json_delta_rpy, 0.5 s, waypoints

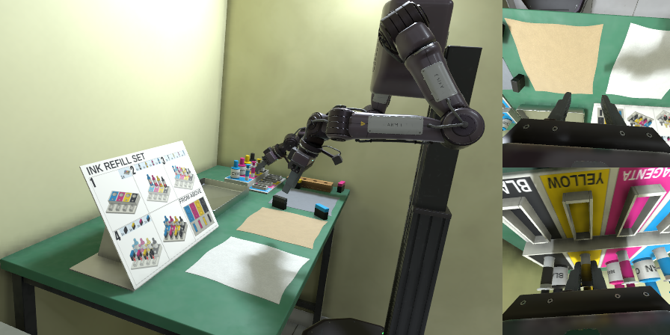R 592 -310 59, 70 -4 -71, 5 100 0, 16. L 319 252 171, 34 -3 -94, 8 100 0, 55. Base. Camera 106 1344 499, 29 -93 -25, -94 -32 9

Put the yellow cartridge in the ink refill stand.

{"right": {"position": {"x": 0.0, "y": -0.3, "z": 0.1}, "rotation": {"roll": 0.0, "pitch": 0.0, "yaw": 0.1}, "grip": 0.36}, "base": {"forward": 0.1, "left": 0.0, "turn_left": 0.0}}
